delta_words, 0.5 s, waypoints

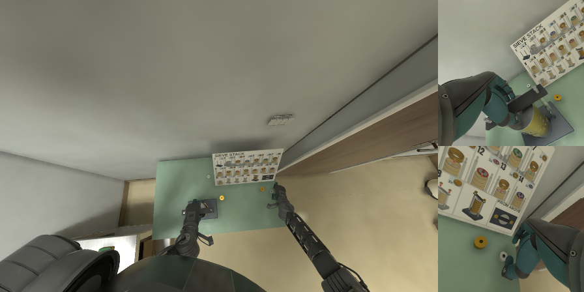R 366 1024 71, 1 100 5, 27 -5 96, 19, tips 17 23 107, 17 71 108, 7 43 74, -10 40 66. L -107 806 -39, -1 100 0, 9 0 -100, 36, tips 15 -21 125, 23 -72 125, 6 -72 126, -10 -41 64. Base. Head 14 69. Camera 1847, 0 93 36, 100 0 0

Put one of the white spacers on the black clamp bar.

R right 0 open 1t500500500i500500500m500500500r500500500 L up 20 close 1t500500500i500500500m500500500r500501501 B500500500
